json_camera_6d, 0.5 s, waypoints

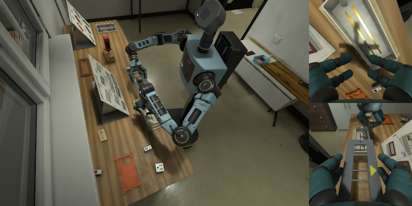R -112 -182 1083, 27 96 5, -92 27 -29, 80, tips 19 -48 131, 19 48 131, -19 50 131, -19 -50 131. L -67 59 985, -11 59 80, 97 25 -5, 30, tips 19 22 109, 19 -24 110, -19 -23 110, -19 23 110. Base. Camera 933, 9 -57 -81
{"right": {"position": [-0.112, -0.182, 1.083], "rotation": [0.291, -0.033, -0.956, -0.918, 0.270, -0.289], "gripper": 0.080, "thumb": [0.019, -0.048, 0.131], "index": [0.019, 0.048, 0.131], "middle": [-0.019, 0.050, 0.131], "ring": [-0.019, -0.050, 0.131]}, "left": {"position": [-0.067, 0.059, 0.985], "rotation": [0.226, -0.769, 0.598, 0.968, 0.248, -0.046], "gripper": 0.030, "thumb": [0.019, 0.022, 0.109], "index": [0.019, -0.024, 0.110], "middle": [-0.019, -0.023, 0.110], "ring": [-0.019, 0.023, 0.110]}, "base": [0.000, 0.000, 0.000]}

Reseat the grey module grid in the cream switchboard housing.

{"right": {"position": [-0.112, -0.181, 1.082], "rotation": [0.290, -0.022, -0.957, -0.921, 0.264, -0.285], "gripper": 0.080, "thumb": [0.019, -0.048, 0.132], "index": [0.019, 0.048, 0.131], "middle": [-0.019, 0.006, 0.125], "ring": [-0.019, -0.006, 0.125]}, "left": {"position": [-0.048, 0.050, 0.999], "rotation": [0.612, -0.626, 0.484, 0.790, 0.521, -0.324], "gripper": 0.025, "thumb": [0.019, 0.021, 0.110], "index": [0.019, -0.021, 0.108], "middle": [-0.019, -0.021, 0.108], "ring": [-0.019, 0.022, 0.109]}, "base": [0.000, 0.000, 0.000]}
